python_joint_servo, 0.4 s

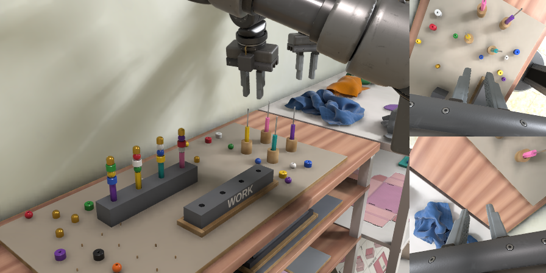R joints 124 27 -130 107 -60 23 -159, 519 -240 188, 0 0 -100, 58 81 0, 30. L joints 110 20 -97 109 -70 13 105, 496 67 211, 7 -22 -97, -98 -22 -2, 24. Torso joints 699. Base. Camera -70 906 521, 60 -70 -39, -76 -65 0
right.servo_j([2.168, 0.466, -2.264, 1.865, -1.039, 0.399, -2.772])
right.gripper.move(0.030)
left.servo_j([1.912, 0.350, -1.701, 1.907, -1.221, 0.221, 1.830])
left.gripper.move(0.024)
torso.move(0.699)
base.move(0.000, 0.000, 0.000)

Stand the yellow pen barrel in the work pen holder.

right.servo_j([2.169, 0.466, -2.263, 1.866, -1.039, 0.400, -2.771])
left.servo_j([1.926, 0.046, -1.891, 1.514, -1.230, 0.351, 1.903])
